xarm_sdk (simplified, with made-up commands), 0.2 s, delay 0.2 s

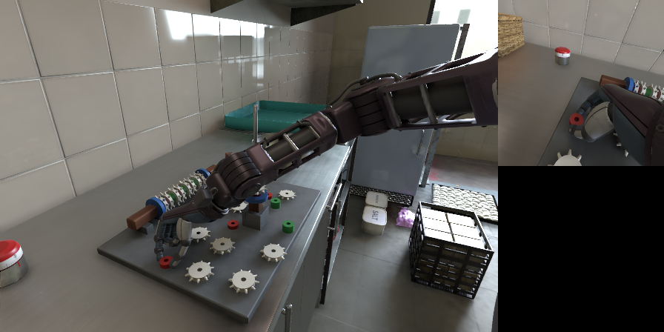R 526 -1 27, -9 49 -87, 98 17 0, 10, tips 13 23 104, 13 55 106, 5 36 61, -8 33 54, -18 33 49. Base. Camera 156 186 372, 62 -68 -40, -74 -67 -1
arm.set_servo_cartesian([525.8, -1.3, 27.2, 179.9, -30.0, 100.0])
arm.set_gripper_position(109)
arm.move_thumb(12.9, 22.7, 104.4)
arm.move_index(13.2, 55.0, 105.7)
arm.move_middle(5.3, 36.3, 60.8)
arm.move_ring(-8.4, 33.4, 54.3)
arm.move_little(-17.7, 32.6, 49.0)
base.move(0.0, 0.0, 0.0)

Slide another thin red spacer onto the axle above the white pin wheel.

arm.set_servo_cartesian([525.4, -1.5, 36.6, 179.9, -30.0, 100.0])
arm.set_gripper_position(0)
arm.move_thumb(12.9, 37.6, 100.4)
arm.move_index(15.0, 39.6, 100.7)
arm.move_middle(5.3, 36.3, 57.0)
arm.move_ring(-8.3, 33.4, 50.8)
arm.move_little(-16.9, 33.6, 45.8)
base.move(0.0, -0.2, 0.0)
